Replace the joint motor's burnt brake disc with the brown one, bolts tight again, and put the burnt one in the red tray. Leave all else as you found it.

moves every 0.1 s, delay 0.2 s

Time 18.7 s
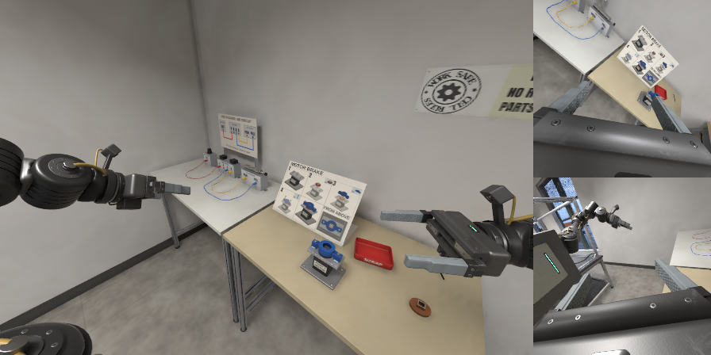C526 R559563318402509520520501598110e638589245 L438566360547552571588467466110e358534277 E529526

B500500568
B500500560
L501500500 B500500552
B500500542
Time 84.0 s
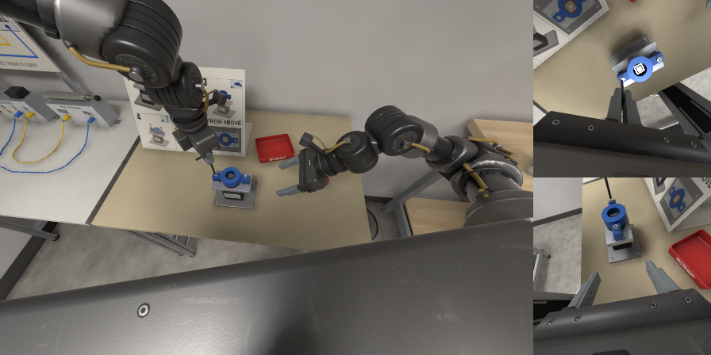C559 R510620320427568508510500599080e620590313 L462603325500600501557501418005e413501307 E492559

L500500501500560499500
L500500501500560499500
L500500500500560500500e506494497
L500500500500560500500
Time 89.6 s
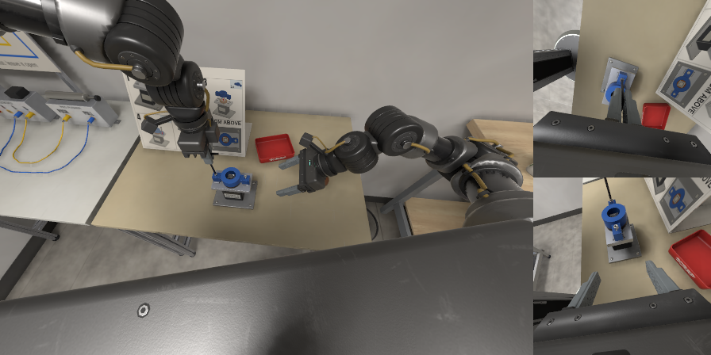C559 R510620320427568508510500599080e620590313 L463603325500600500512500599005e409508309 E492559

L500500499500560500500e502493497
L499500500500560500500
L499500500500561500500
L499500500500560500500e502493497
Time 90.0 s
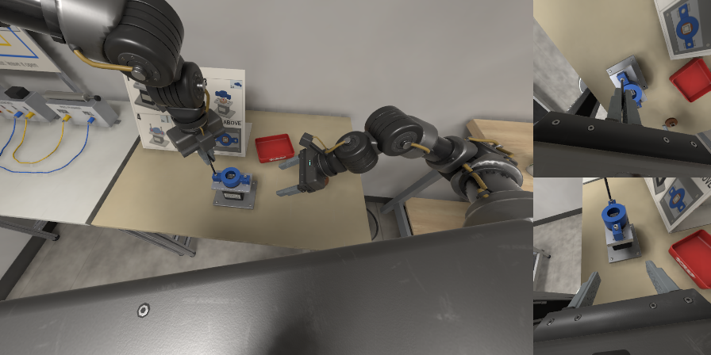C559 R510620320427568508510500599080e620590313 L463603325500600500580500560005e410506309 E492559

L499499500500560500500
L500499500500560499500
L500500499500561499500e502494497
L499500500500560500500
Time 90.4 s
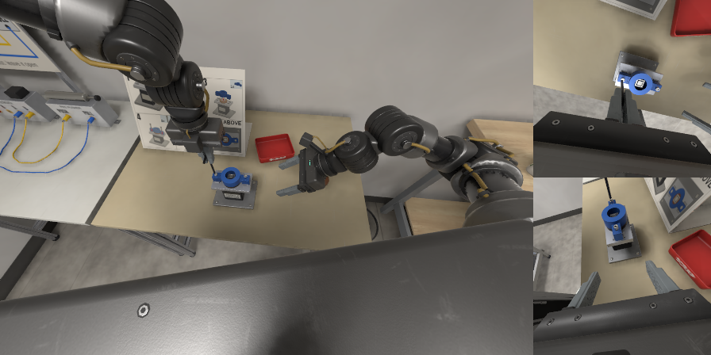C559 R510620320427568508510500599080e620590313 L462603325500600500599500484005e412503307 E492559

L499500500500561500500
L500500500500560500500
L500500500500561500500e504494498
L500500501500560500500
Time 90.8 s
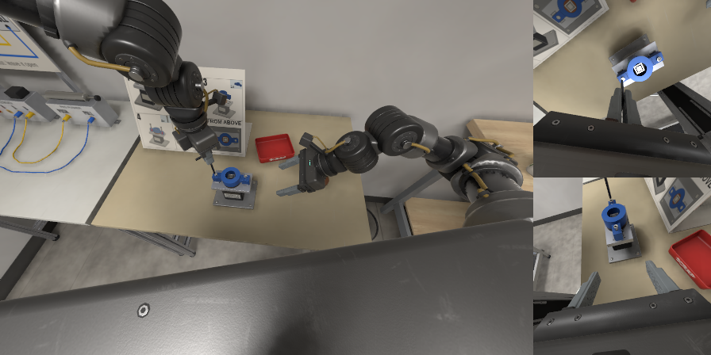C559 R510620320427568508510500599080e620590313 L462603325500600500556500417005e412501307 E492559

L500500500500560500500e506493497
L500500500500560500500
L500500500500561500500
L500500500499560500500e506494498
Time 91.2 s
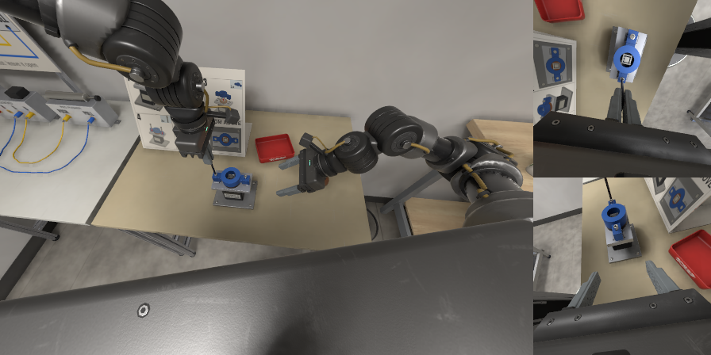C559 R510620320427568508510500599080e620590313 L462604325500600500479500402005e414499306 E492559

L500500501499557500500
L500500501500538500500
hold
hold
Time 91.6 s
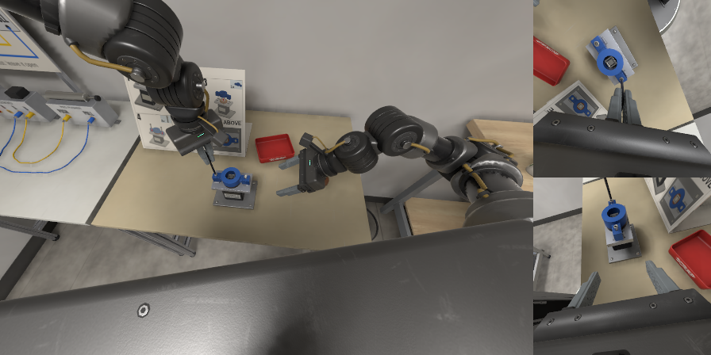C559 R510620320427568508510500599080e620590313 L462604325500600499417500445005e416497305 E492559

L500499500500500500500
hold
L500501500
L500503499
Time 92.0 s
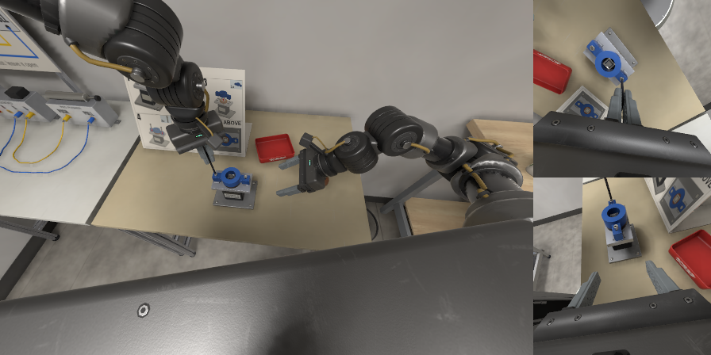C559 R510620320427568508510500599080e620590313 L462604326500600500413500451005e417496305 E492559

L500504499
L500504500
L500504500500488500500
L499504500500466500500e497505502
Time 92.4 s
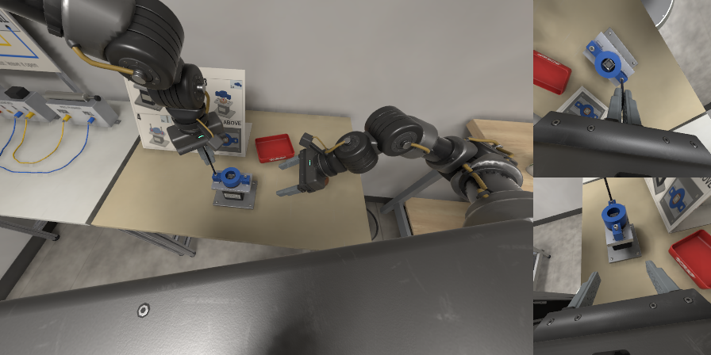C559 R510620320427568508510500599080e620590313 L462605325500600500413500451005e417497305 E492559

L499504500500448500500e495506503
L499504500500439499500e494508503
L499504500500438500500e494508504
L499504500500437500500e495509504
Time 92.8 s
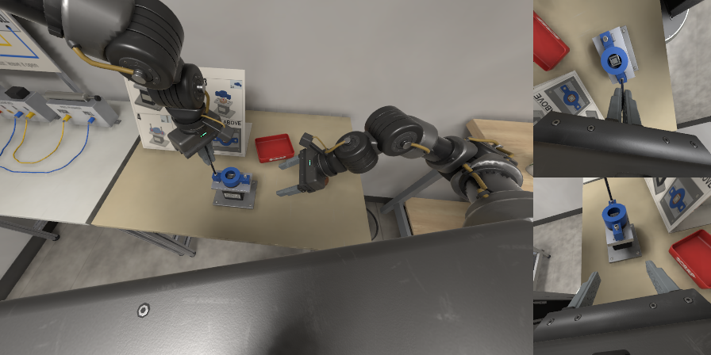C559 R510620320427568508510500599080e619590313 L462605326500600500445500417005e416498306 E492559

L499504500500437500500e495509504
L499504500500438500500e495507503
L499504500500437500500
L499504500500437500500
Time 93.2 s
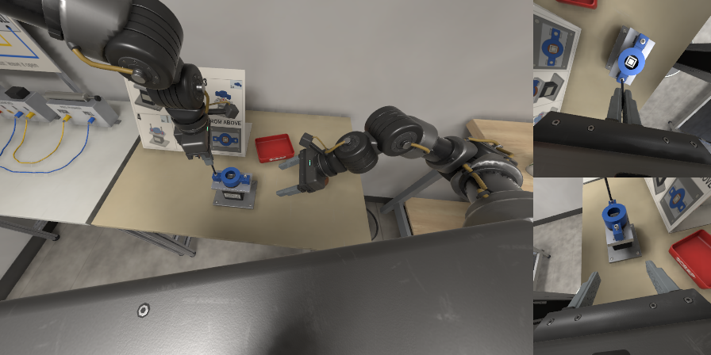C559 R510620320427568508510500599080e619590313 L462604325500600500524500403005e414500307 E492559

L499504500500437501500
L499504500500437501500e498508504
L500504500500438501500e499507504
L499504500500438500500e498507503
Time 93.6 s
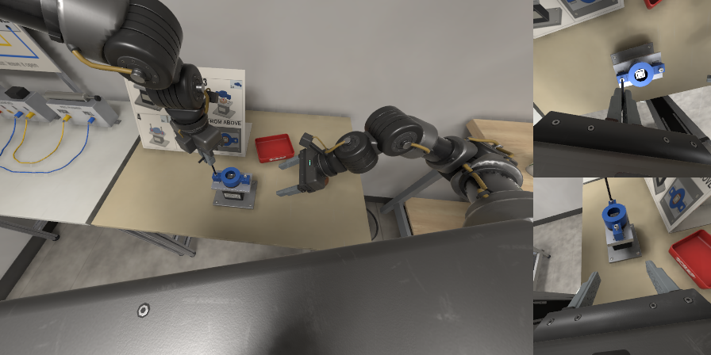C559 R510620320427568508510500599080e620590313 L463604325500600500588500452005e412503308 E492559

L499504500500438500500e498507503
L499504500500438500500
L499504500499437501500
L499504500499437501500
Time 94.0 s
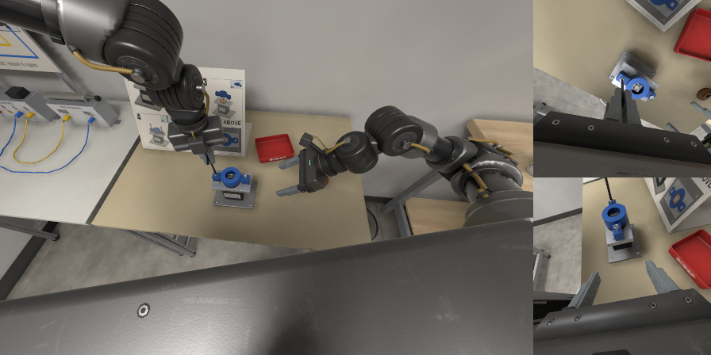C559 R510620320427568508510500599080e619590313 L463604325501600501595499532005e411504308 E492559

L499504500499437501500e499508504
L500501500500438500500e499505502
L500500500500438500500
L499500500500438500500
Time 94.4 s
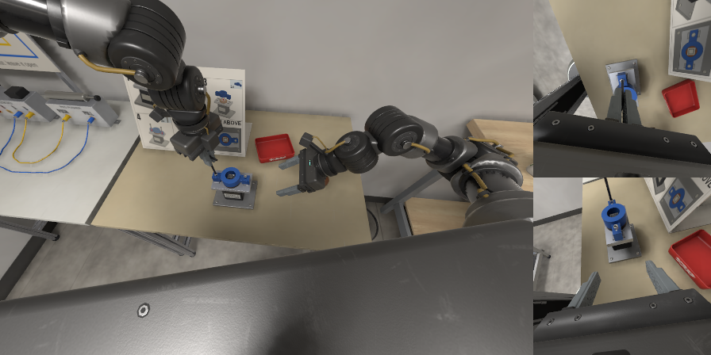C559 R510620320427568508510500599080e620590313 L463605325500600500540500591005e410508309 E492559

L499500501500438500500e498506502
L499500501500438500500
L499500501500438500500
L499500500500439500500e498506502
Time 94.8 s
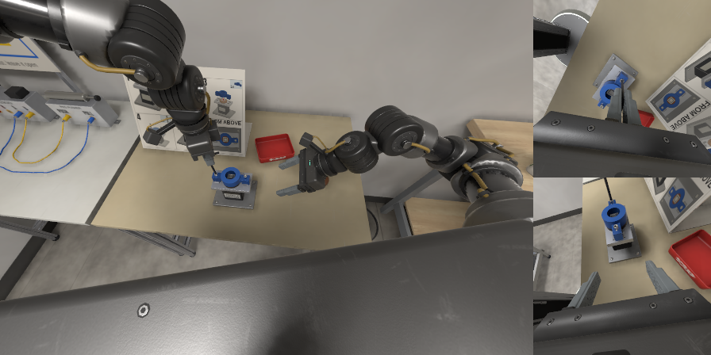C559 R510620320427568508510500599080e620590313 L463605325500600500460500592005e409510310 E492559

L499500500500451500500
L500500500500472500500
hold
hold
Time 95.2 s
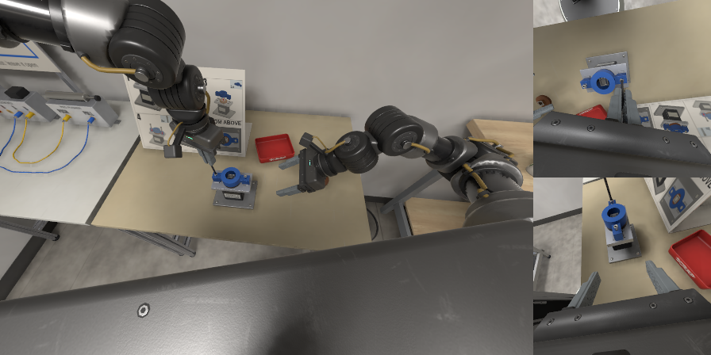C559 R510620320427568508510500599080e620590313 L463605325500600500409500542005e408512311 E492559

hold
L500496500500507500500
L500492500500515500500
L500492500500532500500
L500496499500548500500e503491497
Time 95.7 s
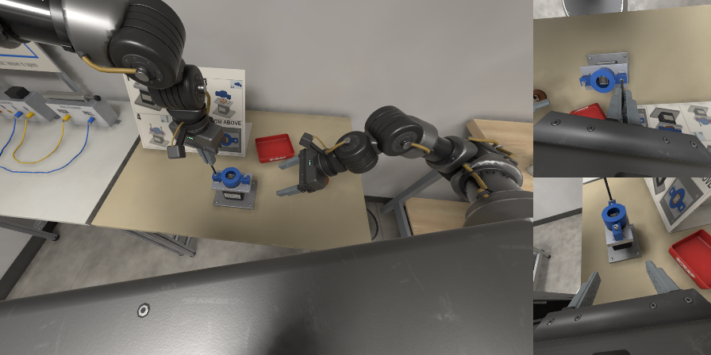C559 R510620320427568508510500599080e620590313 L463605325500600500409500541005e408512311 E492559

L500499499500558500500e504491497
L500500500500560500500
L500500500500560500500
L500500500500560500500e503493498
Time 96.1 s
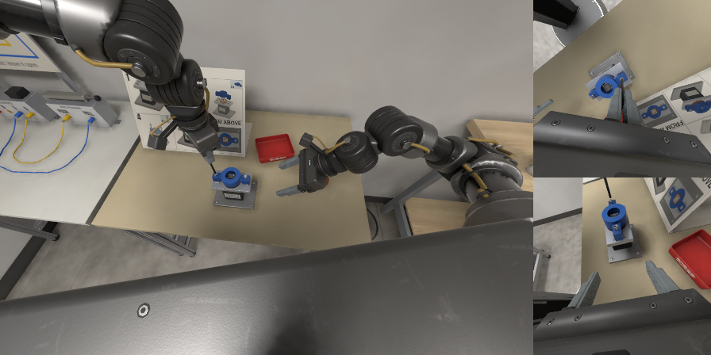C559 R510620320427568508510500599080e620590313 L463603325500600500445500583005e408509310 E492559

L500500499500560500500
L500500499500561500500
L500500499500561500500e502493497
L500500500500561500500
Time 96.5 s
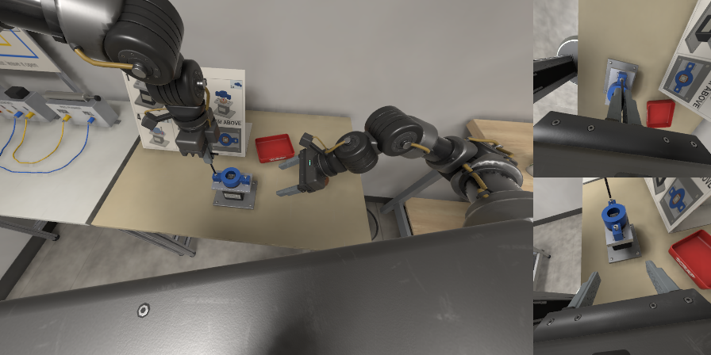C559 R510620320427568508510500599080e620590313 L463603325500600500521500598005e410507309 E492559

L499500500500560499500
L499500499500560499500
L499500499500560499500e502493497
L499500500501560500500
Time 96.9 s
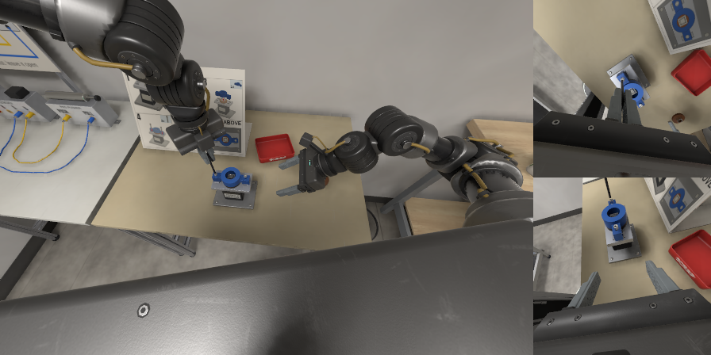C559 R510620320427568508510500599080e620590313 L463603325500600500586500552005e411505308 E492559

L500499500501560500500
L500500500500560500500
L500500500500561500500e504493497
L499500500500560500500
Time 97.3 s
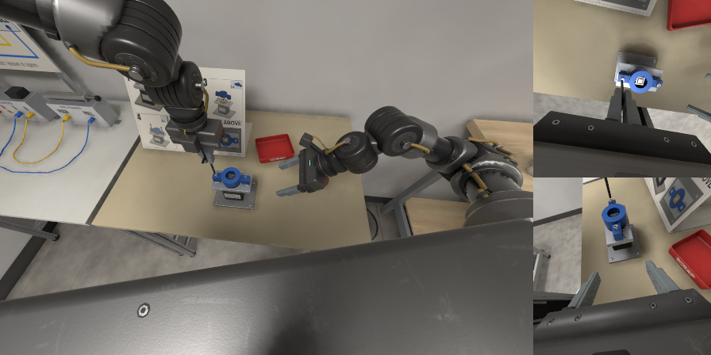C559 R510620320427568508510500599080e620590313 L462603325500600501597500474005e411503307 E492559

L499500500500560500500
L500500500500560500500e504494497
L500500501500561500500
L500500501500561500500
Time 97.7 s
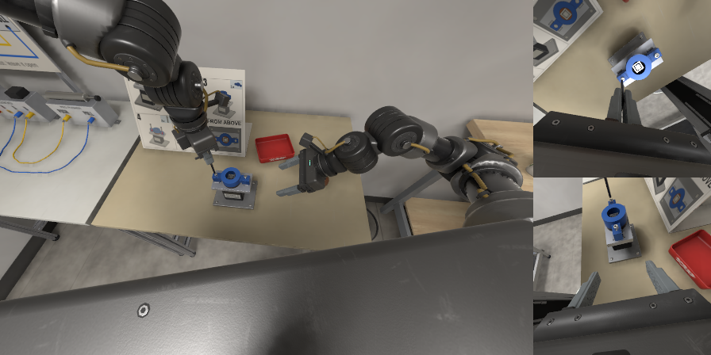C559 R510620320427568508510500599080e620590313 L462603325500600500548500412005e413500306 E492559

L500499500500561500500
L500500500500560500500e506493497
L500500500500560500500
L500500500500557500500
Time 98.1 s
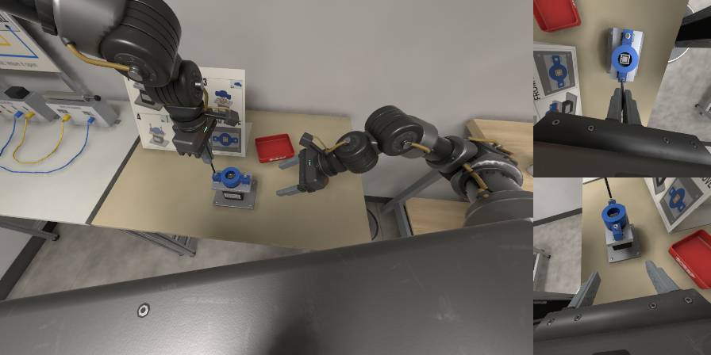C559 R510620320427568508510500599080e620590313 L462603325500600500469500405005e414498305 E492559

L500499500500539500500
L500500500
hold
hold
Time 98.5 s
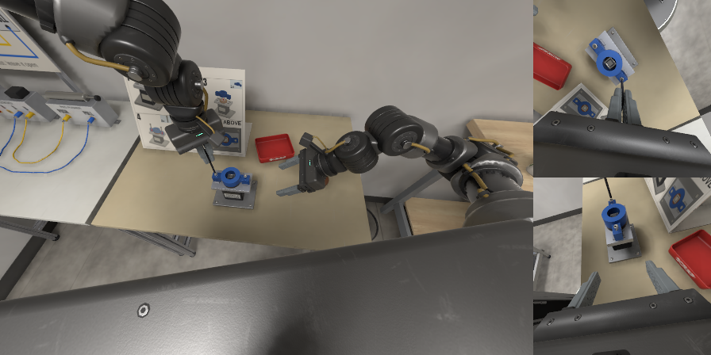C559 R510620320427568508510500599080e619590313 L462603325500600500414500448005e416496304 E492559

L500500500500500500500
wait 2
L500502500
L500504500
L500505500
L500505500500497500500
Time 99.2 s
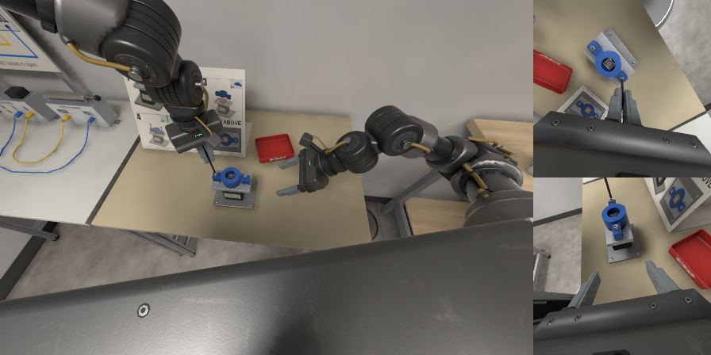C559 R510620320427568508510500599080e620590313 L462603325500600500413500451005e416496305 E492559

L500504500500477500500
L500504499500456500500e498505503
L499504500500442500500e497506503
L499504500500439500500e495507503
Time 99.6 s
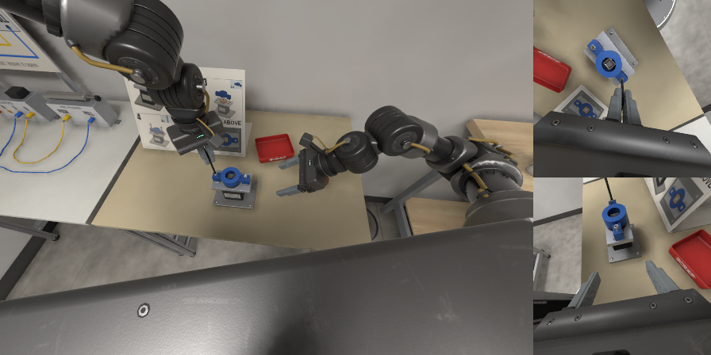C559 R510620320427568508510500599080e619590313 L462604326500600500418500443005e416497306 E492559

L499504500500438500500e494509504
L499504500500438500500e494508504
L499504500500437499500e494508504
L499504500500437499500e495508503
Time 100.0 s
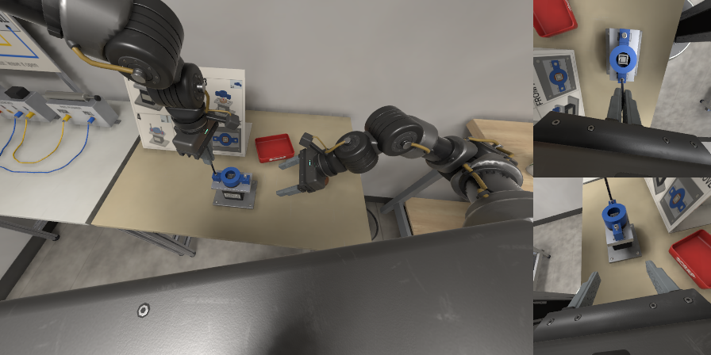C559 R510620320427568508510500599080e619590313 L462604325500600500482500402005e415499306 E492559

L500504500500437500500
L500504500500438500500
L500504500500438500500
L499504500500438500500e497508504
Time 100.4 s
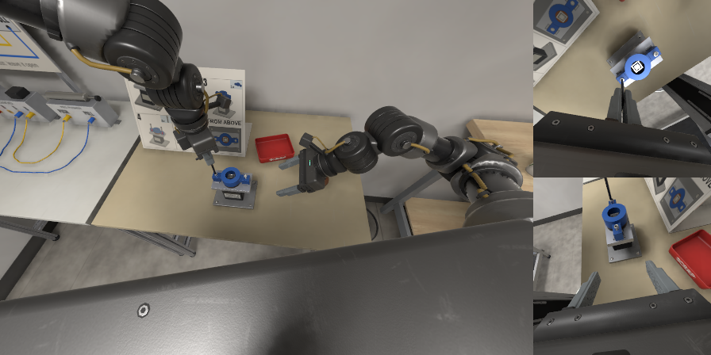C559 R510620320427568508510500599080e620590313 L463604325500600500561500421005e413501307 E492559

L499504500500437500500e499507503
L499504500500438501500e499508504
L499504500500437501500e499509504
L499504500499438500500e498508504
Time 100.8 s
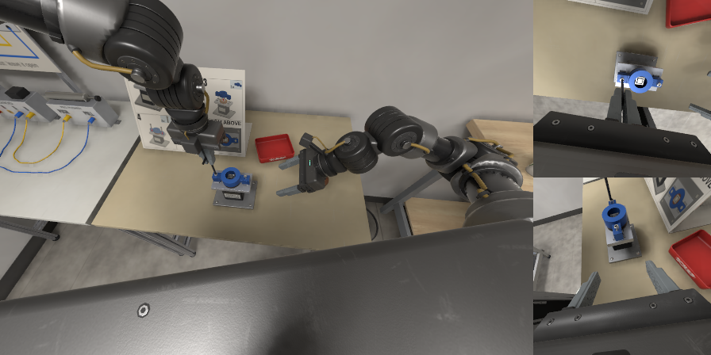C559 R510620320427568508510500599080e620590313 L463604325501600500600499491005e411504308 E492559

L499504501499437500500e498508504
L499504500500438500500e498509504
L499504500500437501500e499509504
L499504500500438501500e499507503
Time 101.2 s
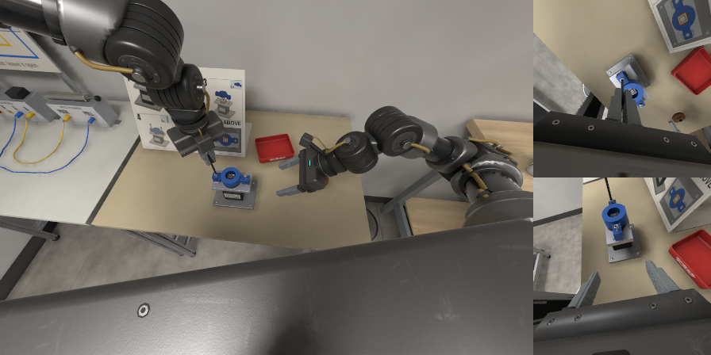C559 R510620320427568508510500599080e619590313 L463604325501600500574499567005e410506309 E492559

L499504501499437500500e498508503
L499504500499438500500e497508503
L498504500499437500500
L498504500499438500500
